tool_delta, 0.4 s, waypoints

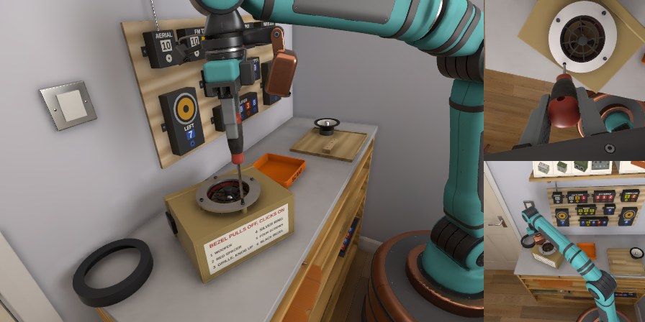R -31 162 449, 0 100 0, 15 0 99, 30. Camera 1301, -5 46 89, 99 10 0

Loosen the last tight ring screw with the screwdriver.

R502499497499501594491
